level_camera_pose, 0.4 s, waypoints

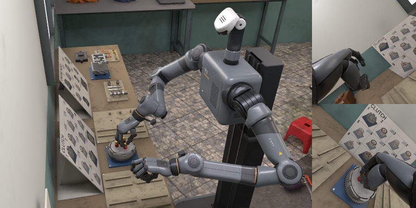R -103 1061 1255, -5 100 -3, -94 -6 -34, 5, tips 17 37 119, 24 58 125, 6 60 126, -14 42 57. L -35 956 937, -65 75 -4, 75 66 5, 13, tips 17 -26 108, 26 -67 110, 6 -44 75, -13 -40 67. Base. Camera 1154, 2 55 83, 100 -4 0
R474765564495600497406494466005t500500500i500500500m500500500r500500500 L491739484435575496575566505013t500500500i500500500m500500500r500500500 B500500500

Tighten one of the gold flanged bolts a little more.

R474766564496600497406495466028t499487504i501509500m500509498r500498506 Lr500500499 B500500499
